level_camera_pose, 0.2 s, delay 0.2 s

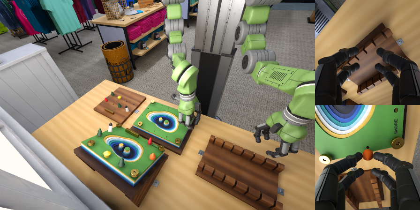R 101 535 396, 13 98 -12, 68 0 73, 20, tips 19 -17 147, 18 19 147, -18 15 146, -18 -16 146. L 347 492 250, -1 100 0, 26 1 -97, 34, tips 18 25 147, 18 -25 147, -18 -24 146, -18 24 146. Base. Camera 622, -7 71 70, 100 10 0
R525634349513598488568500573020t500500500i500500500m500500500r500500500 L587623312499600500526501403034t500500500i500500500m500500500r500500500 B500500500

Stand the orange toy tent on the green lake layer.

R525635350513598488568500573016t500501500i500498499r500501500 L587623312500600500526501403033
